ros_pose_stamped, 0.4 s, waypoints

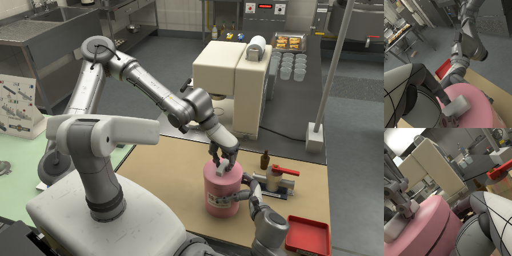R 484 -35 112, 1 97 -26, 100 -1 0, 104, tips 7 -26 126, 25 103 136, 7 102 136, -11 101 132. L 470 -16 196, 1 1 -100, -7 100 1, 6, tips 16 -34 134, 17 -65 135, 7 -47 70, -11 -45 61. Base. Camera -130 -356 854, 64 49 -59, 59 -81 -4
right_pose: {position: {x: 0.4835, y: -0.0350, z: 0.1117}, orientation: {x: -0.564, y: -0.558, z: -0.432, w: 0.429}}
right_gripper: {position: 0.1037}
right_thumb: {thumb_x: 0.0068, thumb_y: -0.0260, thumb_z: 0.1261}
right_index: {index_x: 0.0250, index_y: 0.1034, index_z: 0.1359}
right_middle: {middle_x: 0.0067, middle_y: 0.1025, middle_z: 0.1357}
right_ring: {ring_x: -0.0106, ring_y: 0.1011, ring_z: 0.1317}
left_pose: {position: {x: 0.4703, y: -0.0160, z: 0.1960}, orientation: {x: -0.036, y: 0.999, z: 0.007, w: 0.004}}
left_gripper: {position: 0.0063}
left_thumb: {thumb_x: 0.0159, thumb_y: -0.0339, thumb_z: 0.1335}
left_index: {index_x: 0.0168, index_y: -0.0653, index_z: 0.1351}
left_middle: {middle_x: 0.0074, middle_y: -0.0475, middle_z: 0.0696}
left_ring: {ring_x: -0.0109, ring_y: -0.0455, ring_z: 0.0610}
base: {forward: 0.0000, left: 0.0000, turn_left: 0.000}

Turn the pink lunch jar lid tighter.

right_pose: {position: {x: 0.4839, y: -0.0341, z: 0.1117}, orientation: {x: -0.562, y: -0.560, z: -0.433, w: 0.428}}
right_gripper: {position: 0.0984}
right_thumb: {thumb_x: -0.0002, thumb_y: -0.0073, thumb_z: 0.1310}
right_index: {index_x: 0.0238, index_y: 0.0786, index_z: 0.1367}
right_middle: {middle_x: 0.0061, middle_y: 0.0828, middle_z: 0.1342}
right_ring: {ring_x: -0.0108, ring_y: 0.0957, ring_z: 0.1318}
left_pose: {position: {x: 0.4705, y: -0.0149, z: 0.1950}, orientation: {x: 0.331, y: 0.944, z: 0.005, w: -0.001}}
left_gripper: {position: 0.0000}
left_thumb: {thumb_x: 0.0189, thumb_y: -0.0672, thumb_z: 0.1194}
left_index: {index_x: 0.0236, index_y: -0.0324, index_z: 0.1186}
left_middle: {middle_x: 0.0074, middle_y: -0.0484, middle_z: 0.0675}
left_ring: {ring_x: -0.0109, ring_y: -0.0456, ring_z: 0.0606}
base: {forward: 0.0001, left: 0.0000, turn_left: 0.000}
